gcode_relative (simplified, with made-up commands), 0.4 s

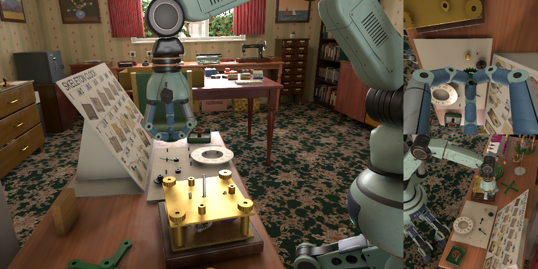R 467 275 141, 0 0 -100, 100 -10 0, 9, tips 0 -12 132, 11 6 132, -11 6 132. Base. Camera 200 816 360, 32 -89 -33, -94 -33 -2

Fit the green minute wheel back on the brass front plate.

G91 G1 X-56.5 Y73.5 Z-0.8 A-0.4 B-0.1 C-13.4 S0.0
M100 (thumb) 0.0 1.2 -0.6
M100 (index) -1.1 -1.0 -0.9
M100 (middle) 0.9 -0.1 -1.0
